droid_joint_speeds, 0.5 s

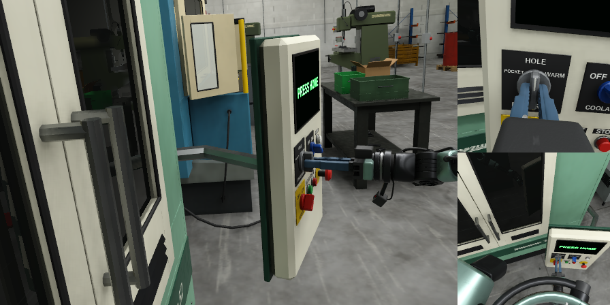R joints 102 36 -103 75 -26 39 57, 543 -144 1017, 92 39 0, 39 -92 0, 11. Torso joints 770. Camera 35 562 1302, 72 -64 -28, -68 -73 -8

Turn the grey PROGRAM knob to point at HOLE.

[0.20, 0.04, -0.13, 0.08, -0.01, 0.05, 0.01, 0.15, 0.000]
